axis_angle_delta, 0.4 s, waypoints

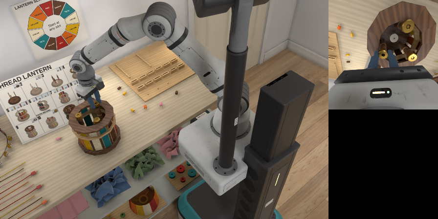R 467 412 184, 0 0 -100, -35 94 0, 26. Base. Camera -519 619 1092, 61 -33 -72, -56 -83 -9

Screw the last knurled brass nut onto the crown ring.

position: 0.0 0.0 -0.6; rotation: -0.01 0.00 1.00 12.1; gripper: 0.0
base: 0.0 0.0 0.0
